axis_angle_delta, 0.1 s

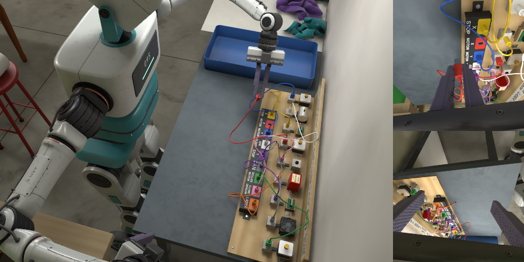R 354 -459 221, 19 54 -82, -94 34 0, 128. L 483 205 153, 3 -53 -85, 100 8 -1, 15. Base. Camera 485 -725 1124, -15 58 -80, 97 26 1

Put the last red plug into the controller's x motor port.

right position: 0.0 0.0 0.0; gripper: 12.8
left position: 3.8 -2.0 -3.0; rotation: -0.91 -0.08 -0.40 11.3; gripper: 0.0
base: 0.0 0.0 0.0
